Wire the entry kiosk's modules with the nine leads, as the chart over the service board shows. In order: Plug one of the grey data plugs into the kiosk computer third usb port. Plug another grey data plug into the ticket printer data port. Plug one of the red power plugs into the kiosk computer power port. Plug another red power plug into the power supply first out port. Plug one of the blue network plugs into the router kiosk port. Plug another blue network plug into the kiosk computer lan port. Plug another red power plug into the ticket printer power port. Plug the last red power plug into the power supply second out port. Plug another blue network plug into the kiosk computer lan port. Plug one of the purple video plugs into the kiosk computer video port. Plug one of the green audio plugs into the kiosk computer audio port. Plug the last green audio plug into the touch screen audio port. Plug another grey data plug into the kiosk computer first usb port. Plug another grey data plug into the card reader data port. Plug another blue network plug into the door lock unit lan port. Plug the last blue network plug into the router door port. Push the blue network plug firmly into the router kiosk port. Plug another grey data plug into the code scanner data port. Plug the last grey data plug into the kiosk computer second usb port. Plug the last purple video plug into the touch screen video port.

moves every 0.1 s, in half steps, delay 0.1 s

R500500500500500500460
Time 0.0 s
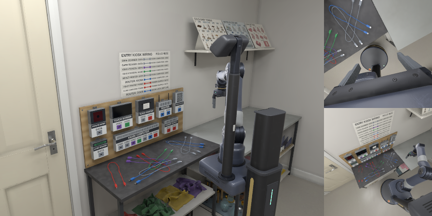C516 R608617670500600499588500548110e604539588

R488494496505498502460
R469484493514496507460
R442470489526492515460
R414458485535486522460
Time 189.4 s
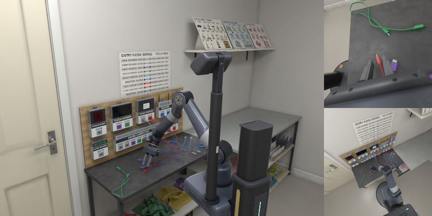C516 R472696594465581454420500560027e531580587

hold
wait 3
R500506496502494499500
R499516492502488499500
R495530489502484499500
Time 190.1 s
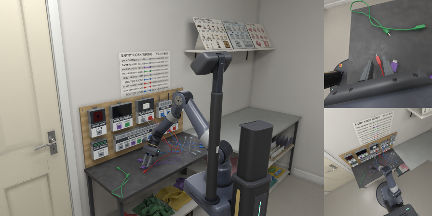C516 R472697594467582453418500557027e530582587

R495538489500482500500
R499532492500488500500
R501522497
R502510499
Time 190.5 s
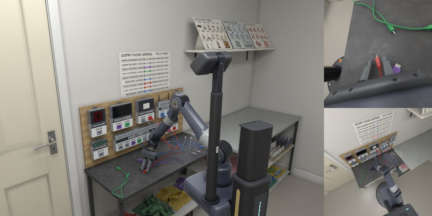C516 R471704592472582450413500549027e525587589

hold
hold
R502498499500500500472
hold
hold
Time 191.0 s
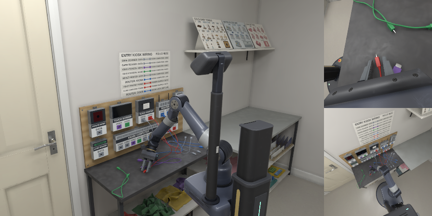C516 R471705592472582450413500549019e525587590

hold
hold
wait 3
R502478499
R506454504498502501500
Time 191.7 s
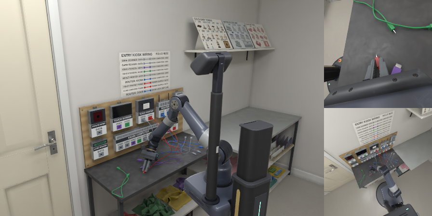C516 R471704592472582450413500550010e526586589

R521428520498510501500
R537416539498520501500
R558432563500532500500
R573460578500540500500
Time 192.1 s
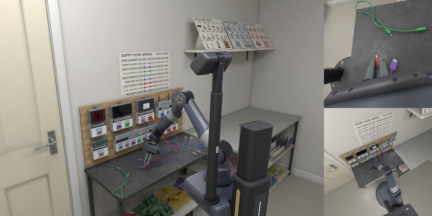C516 R476689598466582453419500559010e538576587

R581478588500546500500
R584484591500548500500
R584486591500546500500
R584486591500546500500
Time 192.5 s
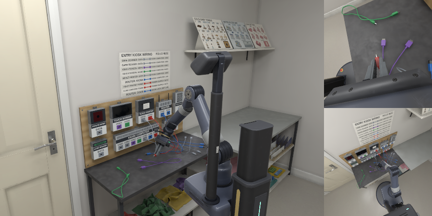C516 R494684617452581467444500583010e552571590

R583486593500548500500
R585488593500548500500
R584488591500546500500
R585486593500548500500
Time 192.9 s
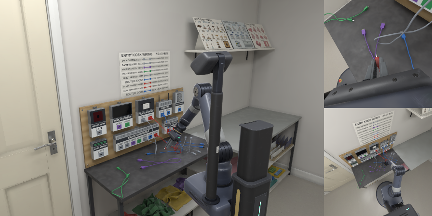C516 R512682637443581486476501597010e564570593

R585486593501548497500
R587486592501548497500
R588486594500548500500
R590486593500548500500
